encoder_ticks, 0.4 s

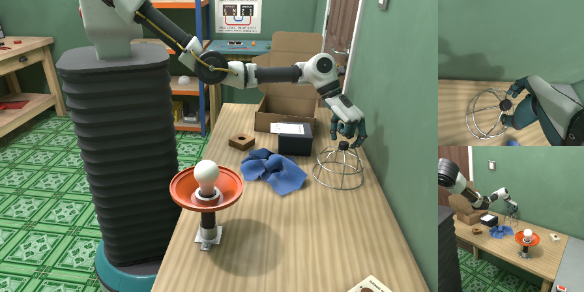R joints 42 15 47 -19 -67 56, 599 -467 128, 0 0 -100, 50 -87 0, 47, tips 15 16 125, 24 77 126, 6 78 126, -10 40 66, -21 39 60. Torso joints 448. Base. Camera 38 -1162 574, 22 84 -49, 97 -26 -1
2524,2221,2587,1835,1283,2682,47,15,16,125,24,77,126,6,78,126,-10,40,66,-21,39,60,448,0,0,2048

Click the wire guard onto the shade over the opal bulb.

2523,2219,2560,1827,1309,2695,47,15,16,125,24,77,126,6,78,125,-10,40,66,-21,39,60,448,0,0,2048
